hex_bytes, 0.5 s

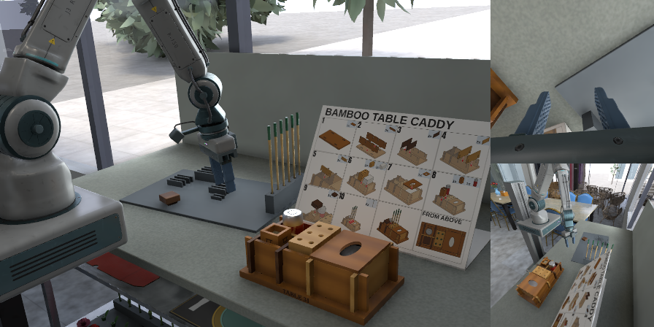R -77 415 1108, 11 99 5, -45 0 89, 54. Base. Camera 1345, -2 32 95, 100 7 0

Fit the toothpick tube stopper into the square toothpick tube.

97FDB386A7EE8997137E4800800800
